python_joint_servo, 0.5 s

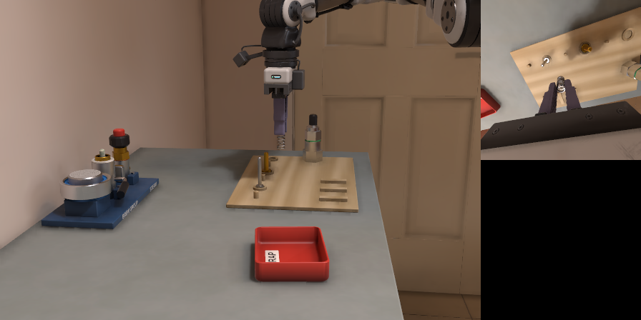R joints 79 101 -93 134 -84 80 -122, 580 -72 127, 0 0 -100, -6 -100 0, 17. Torso joints 659. Base. Camera 474 1038 360, 16 -95 -26, -99 -16 -2
arm.servo_j([1.376, 1.771, -1.625, 2.337, -1.464, 1.390, -2.134])
arm.gripper.move(0.017)
torso.move(0.659)
base.move(0.000, 0.000, 0.000)

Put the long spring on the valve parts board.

arm.servo_j([1.418, 1.692, -1.833, 2.389, -1.679, 1.300, -2.111])
arm.gripper.move(0.000)
